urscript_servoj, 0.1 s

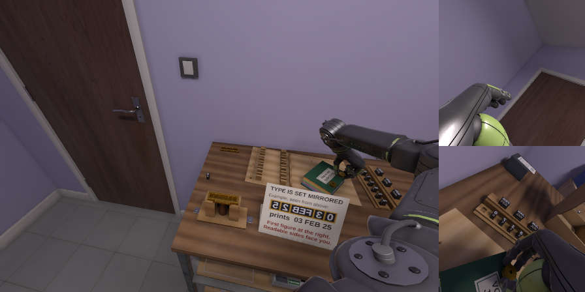R joints 55 91 -72 72 -118 92 -62, 252 -737 72, -1 0 -100, -69 -73 1, 17, tips 15 29 124, 24 61 125, 2 62 125, -10 40 62, -21 39 56. L joints 20 37 58 140 69 -71 78, 342 377 493, 75 -65 12, -57 -73 -38, 96, tips 15 12 123, 21 -106 124, 4 -106 125, -13 -107 122, -28 -104 102. Torso joints 439. Base. Head -33 36. Camera 95 -49 574, 68 -44 -59, -54 -84 0
servoj([0.9655, 1.5881, -1.2582, 1.2612, -2.0550, 1.5988, -1.0797]) # right
rq_move(209) # right
set_thumb([0.015, 0.029, 0.124]) # right
set_index([0.024, 0.061, 0.125]) # right
set_middle([0.002, 0.062, 0.125]) # right
set_ring([-0.010, 0.040, 0.062]) # right
set_little([-0.021, 0.039, 0.056]) # right
servoj([0.3476, 0.6429, 1.0123, 2.4498, 1.2100, -1.2348, 1.3544]) # left
rq_move(0) # left
set_thumb([0.015, 0.012, 0.123]) # left
set_index([0.021, -0.106, 0.124]) # left
set_middle([0.004, -0.106, 0.125]) # left
set_ring([-0.013, -0.107, 0.122]) # left
set_little([-0.028, -0.104, 0.102]) # left
set_torso([0.439])
set_base([0.000, 0.000, 0.0000])
set_head([-0.5748, 0.6278])

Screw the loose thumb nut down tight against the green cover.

servoj([0.9652, 1.7498, -1.3587, 1.4759, -2.0998, 1.2871, -1.3432]) # right
rq_move(181) # right
set_thumb([0.015, 0.024, 0.124]) # right
set_index([0.024, 0.069, 0.125]) # right
set_middle([0.003, 0.069, 0.125]) # right
set_ring([-0.010, 0.040, 0.064]) # right
set_little([-0.021, 0.039, 0.058]) # right
servoj([0.3507, 0.6480, 1.0095, 2.4494, 1.2079, -1.2358, 1.3601]) # left
set_torso([0.438])
set_base([0.000, 0.000, 0.0004])
set_head([-0.5720, 0.6265])
